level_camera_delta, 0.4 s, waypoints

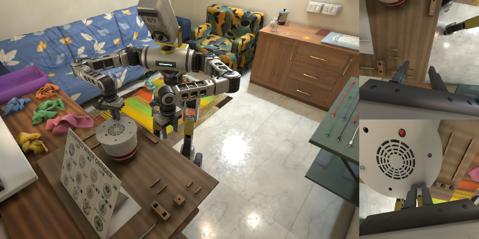R -357 710 826, -1 100 -1, -96 0 28, 13. L -67 682 677, 0 100 0, 75 0 66, 51. Base. Camera 927, -2 67 75, 100 3 0

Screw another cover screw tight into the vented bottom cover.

R500500500500415500500 L500500500 B500500500
